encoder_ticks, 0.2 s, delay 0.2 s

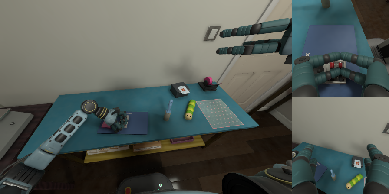R joints 25 69 42 136 -85 87 -65, 383 -291 476, 87 36 -33, 37 -93 -4, 112, tips 19 -66 131, 19 66 131, -19 66 131, -19 -66 131. L joints 27 36 -36 102 85 -80 28, 421 67 34, -12 -69 -71, -98 17 0, 0, tips 19 6 109, 19 -7 109, -19 -6 109, -19 7 109. Torso joints 544. Base. Camera 131 -11 557, 68 -9 -73, -13 -99 0
2334,2830,2523,3592,1076,3036,1312,112,19,-66,131,19,66,131,-19,66,131,-19,-66,131,2351,2463,1638,3212,3010,1135,2361,0,19,6,109,19,-7,109,-19,-6,109,-19,7,109,544,0,0,2048

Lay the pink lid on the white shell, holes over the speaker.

2335,2830,2525,3592,1077,3037,1313,112,19,-66,131,19,66,131,-19,66,131,-19,-66,131,2354,2464,1643,3219,3017,1131,2368,0,19,5,108,19,-5,108,-19,-5,108,-19,5,108,544,0,0,2048
